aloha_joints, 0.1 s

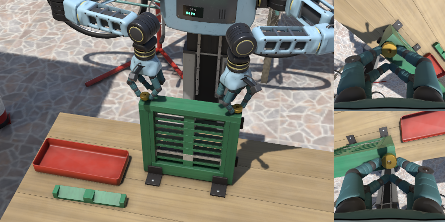R joints 96 43 -87 112 -83 95 -9, 424 -127 1102, 0 0 -100, -19 -98 0, 23, tips 18 -20 130, 19 19 131, -19 6 127, -19 -6 127. L joints 92 42 -82 110 -85 98 22, 430 129 1102, 0 0 -100, 69 -72 0, 23, tips 18 19 131, 19 -20 131, -19 -6 127, -19 5 127. Torso joints 780. Base. Camera 1393 150 1987, -70 -16 -69, -21 98 -2
[1.604, 0.738, -1.439, 1.927, -1.491, 1.704, 0.386, 0.21, 0.018, 0.019, 0.131, 0.019, -0.020, 0.131, -0.019, -0.006, 0.127, -0.019, 0.005, 0.127, 1.676, 0.743, -1.517, 1.951, -1.453, 1.656, -0.160, 0.21, 0.018, -0.020, 0.130, 0.019, 0.019, 0.131, -0.019, 0.006, 0.127, -0.019, -0.006, 0.127, 0.780, 0.000, 0.000, 0.000]

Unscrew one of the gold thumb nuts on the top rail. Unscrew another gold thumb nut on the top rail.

[1.621, 0.706, -1.463, 1.869, -1.491, 1.689, 1.089, 0.08, 0.019, 0.002, 0.124, 0.019, 0.003, 0.121, -0.019, 0.003, 0.123, -0.019, -0.003, 0.122, 1.649, 0.778, -1.488, 1.956, -1.466, 1.677, -0.915, 0.08, 0.018, -0.005, 0.125, 0.019, -0.003, 0.121, -0.019, -0.004, 0.121, -0.019, 0.003, 0.122, 0.781, 0.000, 0.000, 0.000]
